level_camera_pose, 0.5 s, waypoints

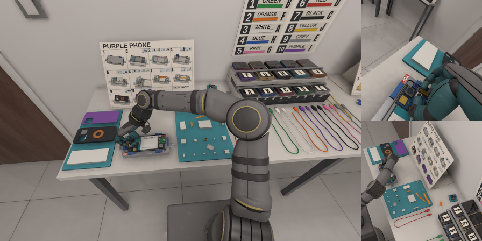R -199 529 344, 5 98 -21, -100 5 -4, 9, tips 15 25 91, 15 55 91, 6 37 60. Base. Head -5 48. Camera 556, 0 74 67, 100 0 0
R450632336505598479400505496009t500500500i500500500m500500500 B500500500 E500500

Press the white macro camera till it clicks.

R450630337505598479400505496008i500499500m500500501 E499500
